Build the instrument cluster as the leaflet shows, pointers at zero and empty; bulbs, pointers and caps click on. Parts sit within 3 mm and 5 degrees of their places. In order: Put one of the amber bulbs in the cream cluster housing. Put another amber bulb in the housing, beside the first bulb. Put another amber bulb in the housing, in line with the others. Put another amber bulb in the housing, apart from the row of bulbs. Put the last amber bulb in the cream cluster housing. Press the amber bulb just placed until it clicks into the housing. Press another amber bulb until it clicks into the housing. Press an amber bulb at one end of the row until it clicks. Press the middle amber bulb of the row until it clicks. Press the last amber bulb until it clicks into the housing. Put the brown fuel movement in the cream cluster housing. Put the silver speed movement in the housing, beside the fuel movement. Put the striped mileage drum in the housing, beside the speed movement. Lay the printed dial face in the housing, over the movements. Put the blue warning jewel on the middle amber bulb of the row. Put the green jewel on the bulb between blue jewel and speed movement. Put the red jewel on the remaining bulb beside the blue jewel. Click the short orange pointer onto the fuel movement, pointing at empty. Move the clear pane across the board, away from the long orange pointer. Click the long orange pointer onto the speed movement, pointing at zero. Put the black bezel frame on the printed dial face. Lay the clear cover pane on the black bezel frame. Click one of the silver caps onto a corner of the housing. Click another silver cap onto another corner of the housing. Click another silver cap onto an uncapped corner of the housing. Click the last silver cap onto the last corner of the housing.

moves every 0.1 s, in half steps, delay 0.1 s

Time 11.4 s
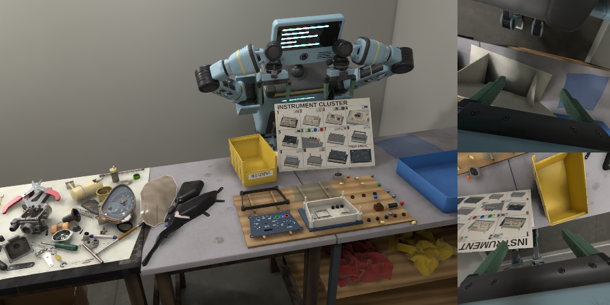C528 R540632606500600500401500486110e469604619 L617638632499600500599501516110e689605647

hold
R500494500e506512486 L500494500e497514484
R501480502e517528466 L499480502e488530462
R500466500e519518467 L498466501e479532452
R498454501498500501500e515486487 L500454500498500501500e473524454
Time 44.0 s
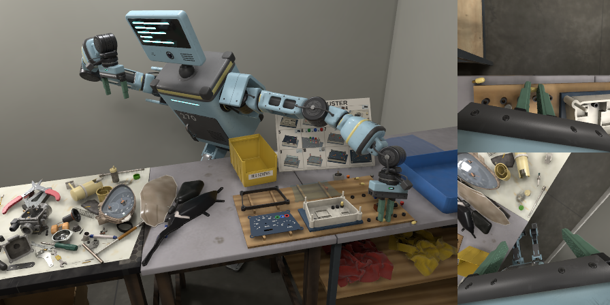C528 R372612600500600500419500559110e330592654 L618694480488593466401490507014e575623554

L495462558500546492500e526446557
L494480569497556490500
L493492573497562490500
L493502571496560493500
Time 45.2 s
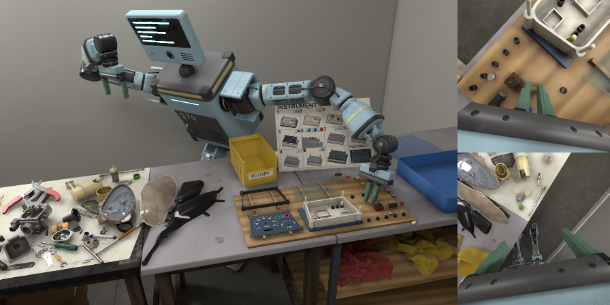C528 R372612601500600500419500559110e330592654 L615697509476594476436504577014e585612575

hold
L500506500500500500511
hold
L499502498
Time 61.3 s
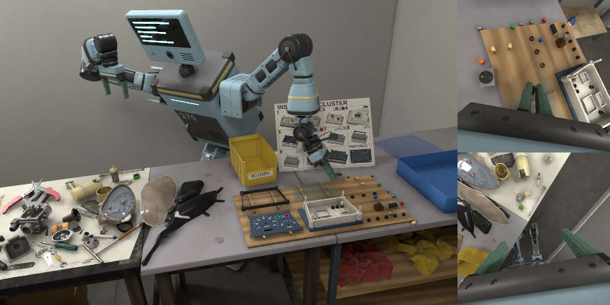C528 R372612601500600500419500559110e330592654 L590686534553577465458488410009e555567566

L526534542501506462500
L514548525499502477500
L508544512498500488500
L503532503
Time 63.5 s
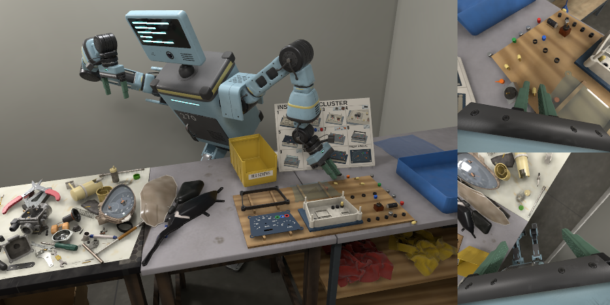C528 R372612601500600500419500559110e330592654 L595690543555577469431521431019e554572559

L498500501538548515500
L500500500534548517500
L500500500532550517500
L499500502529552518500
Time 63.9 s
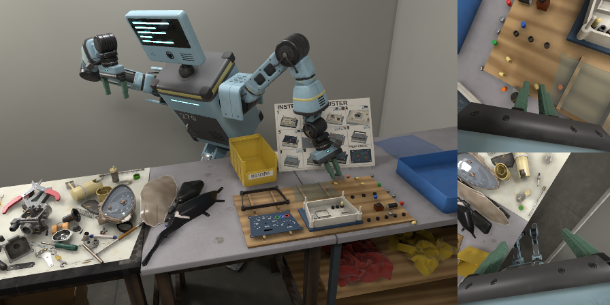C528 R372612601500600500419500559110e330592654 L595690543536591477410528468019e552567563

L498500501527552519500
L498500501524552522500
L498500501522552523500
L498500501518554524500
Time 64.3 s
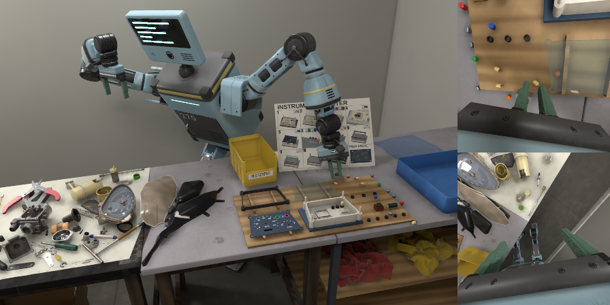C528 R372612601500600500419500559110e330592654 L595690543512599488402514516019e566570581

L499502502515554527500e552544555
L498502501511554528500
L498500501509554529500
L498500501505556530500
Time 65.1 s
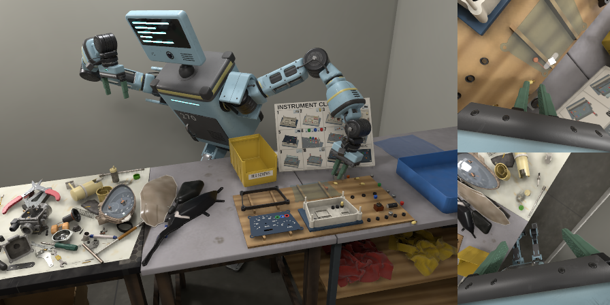C528 R372612601500600500419500559110e330592654 L595690544467594508451476583019e584594593

L498500501490550536500
L498500501486548538500
L498502501485546538500
L498502501483544539500
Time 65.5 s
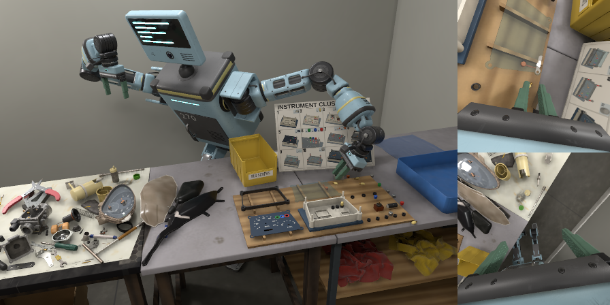C528 R372612601500600500419500559110e330592654 L594690544449584516487474596019e586603590

L498500499481542539500
L498500501480538536500
L498500501483530532500
L500502500488520522500
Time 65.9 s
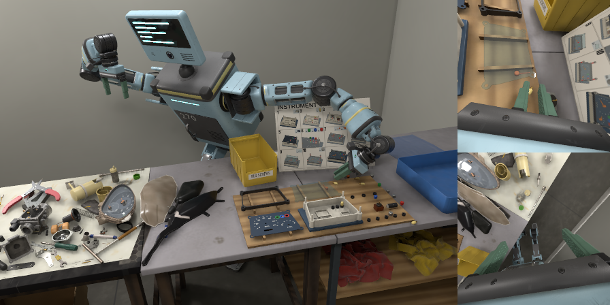C528 R372612601500600500419500559110e330592654 L594690544432570524524490597019e587616583

L499504498491512513500
L500510500495506506500
L501516502
hold
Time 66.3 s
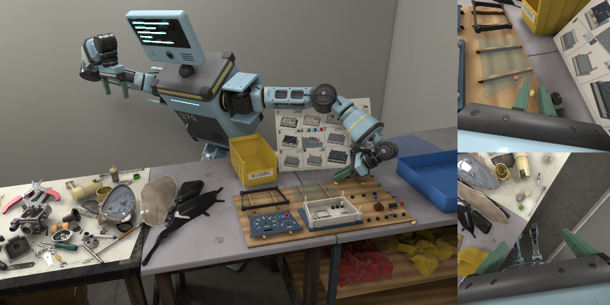C528 R372612601500600500419500559110e330592654 L594691544427563527535501594019e587622579

L500504500
hold
hold
hold
L500502500500512500500
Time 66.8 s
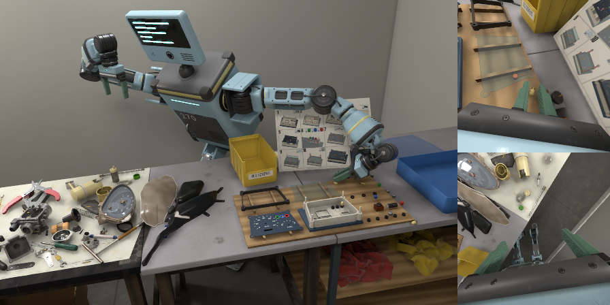C528 R372612601500600500419500559110e330592654 L594693544427563527535500594019e587622579

L501504502500522500500
L501504502500526500500
L501506502500526500500
L500510500500516500500
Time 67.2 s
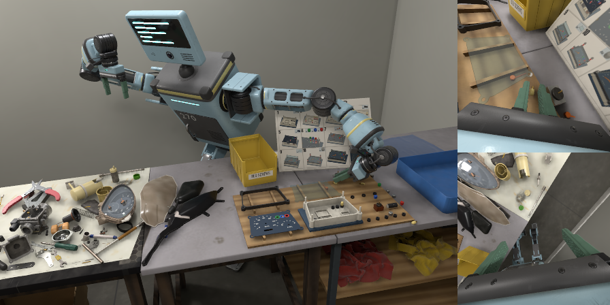C528 R372612601500600500419500559110e330592654 L594693545432563538549501587019e585623575

L500514500
L500516500
L500516500
L500512500
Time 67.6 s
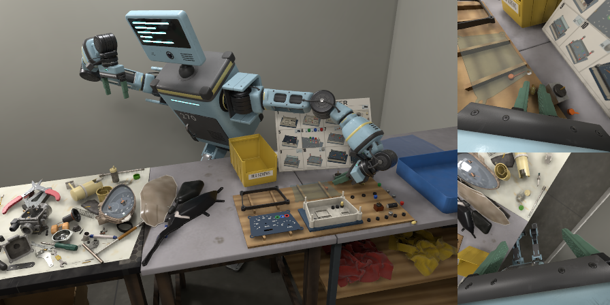C528 R372612601500600500419500559110e330592654 L594697545434563541553500585019e584625571

L500508500
hold
hold
hold
L500504500499502498492
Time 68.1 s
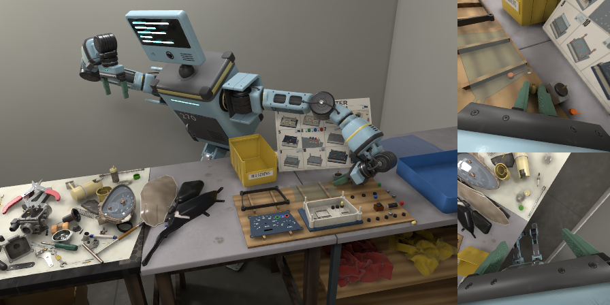C528 R372612601500600500419500559110e330592654 L594698545434563541553500585019e584626571

hold
L500504500500500500494
hold
L500504500500500500497
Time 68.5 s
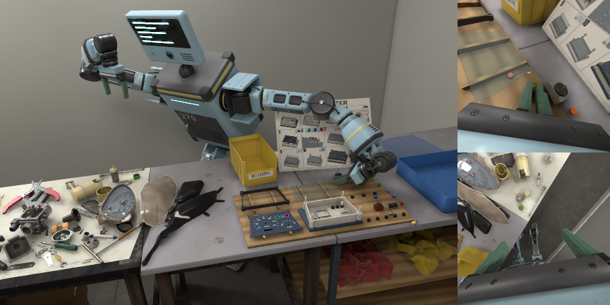C528 R372612601500600500419500559110e330592654 L594698545434563542554500584009e584626570

hold
L500498500499500498497
L500488500499500498497
L499470496500498494497
L498448488500496487497
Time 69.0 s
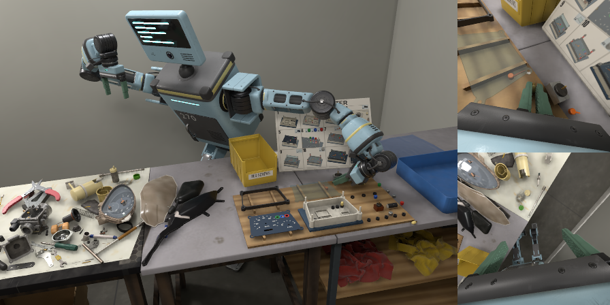C528 R372612601500600500419500559110e330592654 L594696545435563542554500584009e585623573

L495436476501496475497
L491438465500492460497e508444539
L490454453499488450497
L488474447497486442497
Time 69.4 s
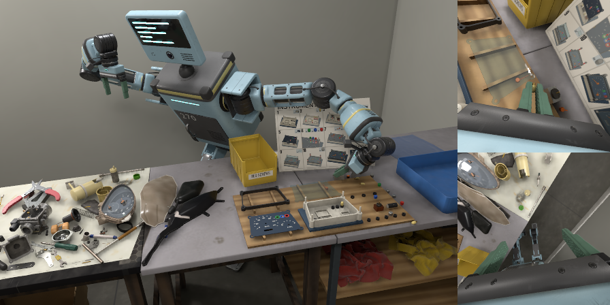C528 R372612601500600500419500559110e330592654 L593683539450578539547487587009e586611580

L487488443494486439497
L487496443492484440497
L487500443490482440497
L489500445488480441497
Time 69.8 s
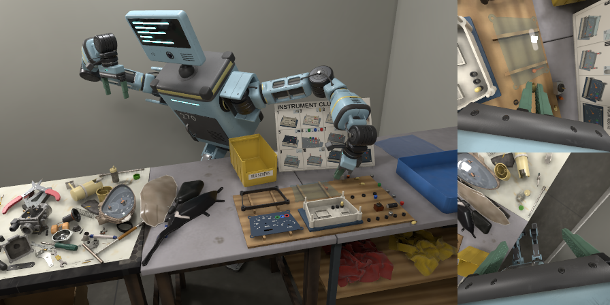C528 R372612601500600500419500559110e330592654 L590680527482593532531474592009e584603580

L489500443486480441497e485484471
L487500443484480442497e485494465
L487500443480482441497e483500457
L487500445478482442497e483510451
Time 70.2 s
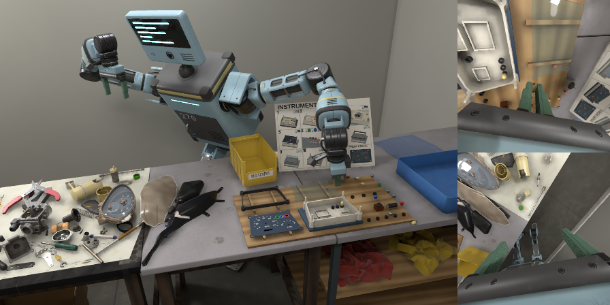C528 R372612601500600500419500559110e330592654 L588680515522595523505476597009e581599573

L489504449478484448497
L490510455480488454497
L492522467483492465497
L496538480489494478497
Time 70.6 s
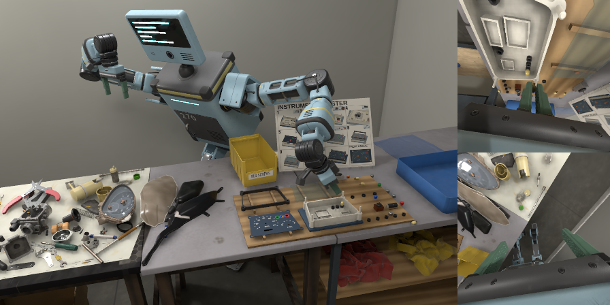C528 R372612601500600500419500559110e330592654 L585681503556582513487494599009e577604562

L500540492495496489497
L499534498497500497497
L500520500499500498497
L500508500500500500497
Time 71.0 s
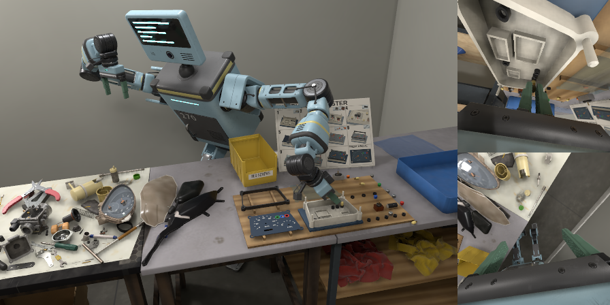C528 R372612601500600500419500559110e330592654 L584689501564576510484501599009e575611557

L500502500500500500497
L500498500500500500497
L500500500500500500497
L500500500500500500497
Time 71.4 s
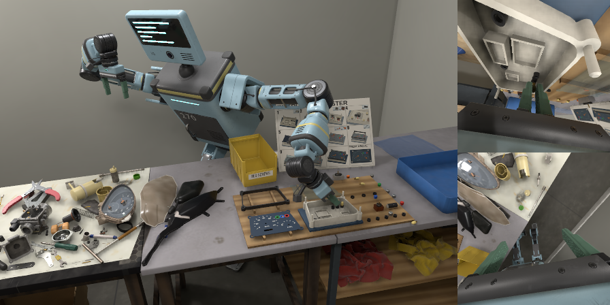C528 R372612601500600500419500559110e330592654 L584689500564576510483501599009e575611557

L500500500500500500497
L500500500501500502497
L500500500500500500497
L500502500500500500497
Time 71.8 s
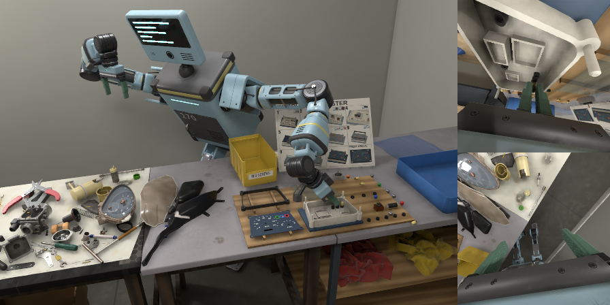C528 R372612601500600500419500559110e330592654 L584689500564576510483501599009e575611557

L500508500501500502497
L502510501501500502497
L502508501500500500497
L500504500500500500497
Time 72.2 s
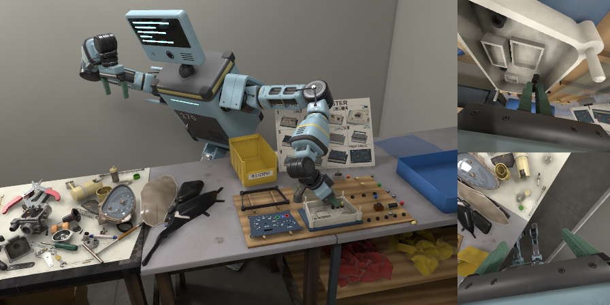C528 R372612601500600500419500559110e330592654 L585691501563577510483500599009e575611556

hold
L500502500500500500497
L500502500500500500497
L500502500500500500497
L500502500500500500497
L502502499500500500497
L502502499500500500497
L502502499
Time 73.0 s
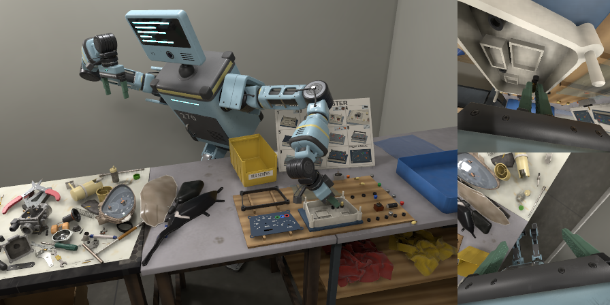C528 R372612601500600500419500559110e330592654 L584692501563577510483500599009e575611556

L502504499500500500497
L500504500500500500497
hold
L500500500500500500497
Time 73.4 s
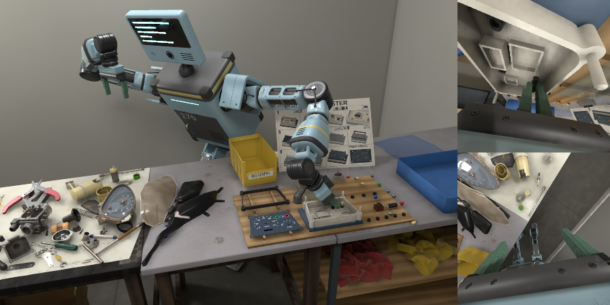C528 R372612601500600500419500559110e330592654 L584692500563577510483500599009e575612556

L500500500500500500497
L500500500500500500497
L500500500500500500509
hold
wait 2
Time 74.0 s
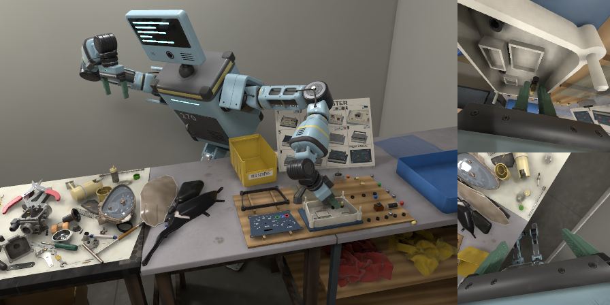C528 R372612601500600500419500559110e330592654 L584692500563577511483500599018e575612556

L500494500
L500482500
L502464501498498501500
L503446503496496501500
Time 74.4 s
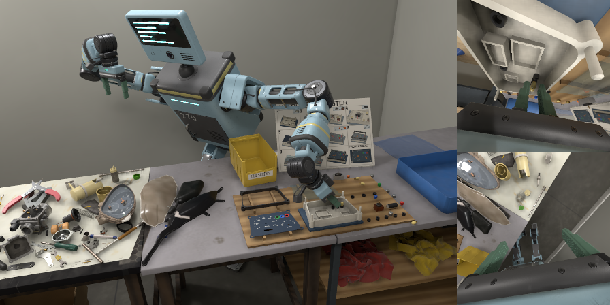C528 R372612601500600500419500559110e330592654 L585688501563577510483501598018e575609557

L507446508490488501500e508470527
L514460517480476504500e510470533
L522478523473464508500e511468536
L527490527467456510500e512470540
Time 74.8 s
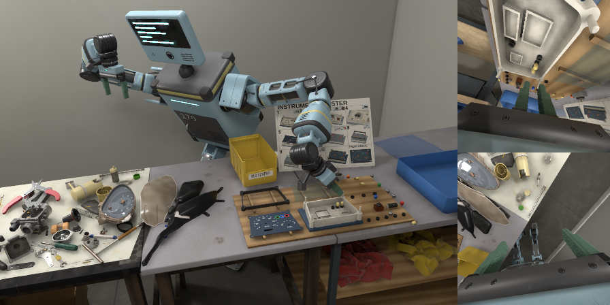C528 R372612601500600500419500559110e330592654 L587679504559580510466513593018e577602564

L528498531464450511500
L531500532464446511500
L531500534466444511500
L529500533468444512500
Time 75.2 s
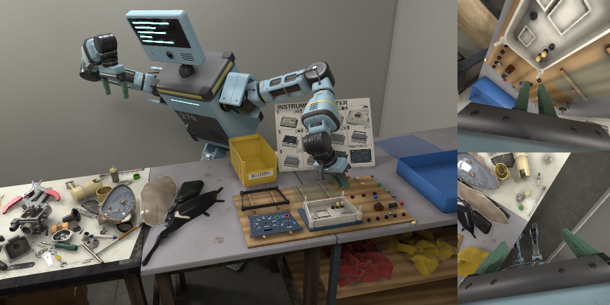C528 R372612601500600500419500559110e330592654 L594679511548587508431532566018e580596574

L529500533471444513500e512490545
L531500532472442513500e512494545
L531500532474442512500e509494543
L529498533476442511500e509496541
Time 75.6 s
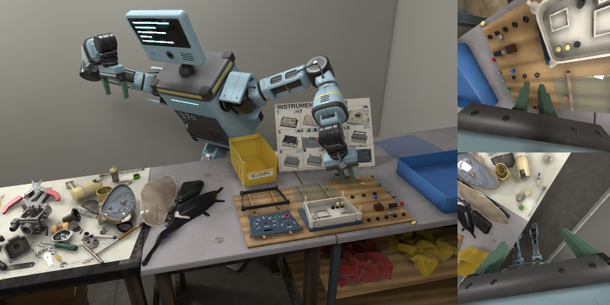C528 R372612601500600500419500559110e330592654 L601679519536593507408534522018e582594584

L529498533479440513500e508500539
L529500533479440515500
L531500532481440514500
L531500534483438514500
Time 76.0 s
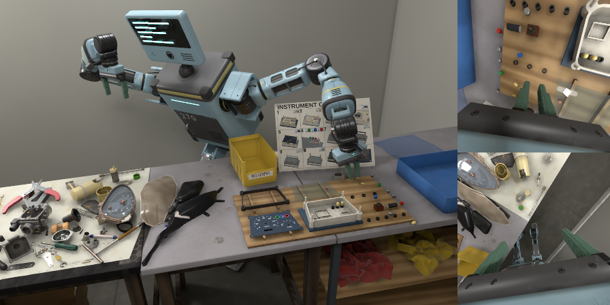C528 R372612601500600500419500559110e330592654 L607679525524597505406525479018e583594590

L529500533486438515500e506508532
L531500532490438514500e506510532
L531500532491438513500
L529500533492438515500
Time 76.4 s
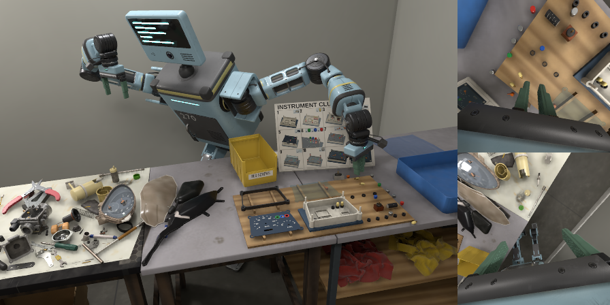C528 R372612601500600500419500559110e330592654 L613679533511599503425511435018e585595597

L526508532494440514500
L526520530496446514500
L522538523497458511500e510528505
L512558513500472506500e511536496
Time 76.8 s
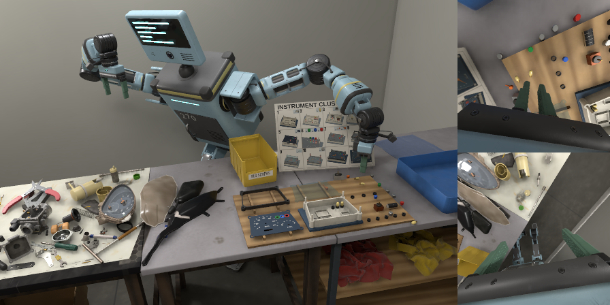C528 R372612601500600500419500559110e330592654 L619682540499600501459501409018e585597601

L506558506501486502500
L503542503
L501522502500500500500
hold
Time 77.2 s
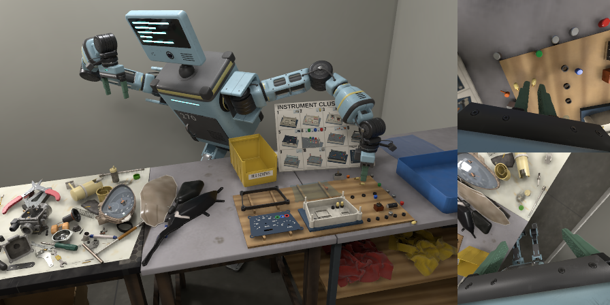C528 R372612601500600500419500559110e330592654 L621693541497600501468500405018e587603600

L500502500
hold
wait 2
L500512500500492500500
L502524499500484500500
